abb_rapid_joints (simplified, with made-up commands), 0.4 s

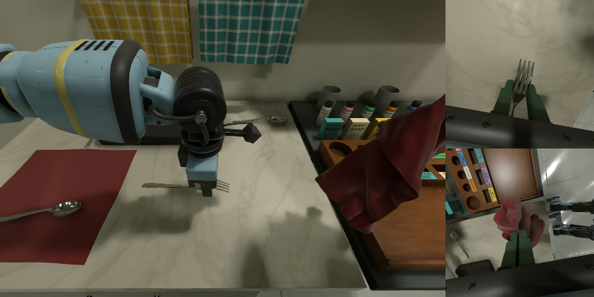R joints 158 51 -84 108 123 -115 -25, 409 -255 1103, -1 -2 -100, -100 1 1, 2. L joints 138 19 -101 104 -78 80 -8, 463 33 860, 1 0 -100, -100 3 -1, 24. Torso joints 304. Base. Head 0 45. Camera 227 0 1207, 71 0 -71, 0 -100 0
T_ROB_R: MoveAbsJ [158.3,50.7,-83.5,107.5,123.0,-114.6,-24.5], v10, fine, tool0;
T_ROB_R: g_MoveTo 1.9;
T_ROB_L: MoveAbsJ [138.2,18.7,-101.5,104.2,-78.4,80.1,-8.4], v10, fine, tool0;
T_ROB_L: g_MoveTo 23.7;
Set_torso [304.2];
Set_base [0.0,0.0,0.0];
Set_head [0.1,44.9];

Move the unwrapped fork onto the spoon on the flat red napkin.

T_ROB_R: MoveAbsJ [158.4,50.7,-83.5,107.4,123.1,-114.7,-24.5], v10, fine, tool0;
T_ROB_R: g_MoveTo 1.7;
T_ROB_L: MoveAbsJ [140.7,32.2,-103.1,113.7,-78.4,80.7,-11.6], v200, fine, tool0;
T_ROB_L: g_MoveTo 14.4;
Set_torso [303.4];
Set_base [-0.2,0.0,0.0];
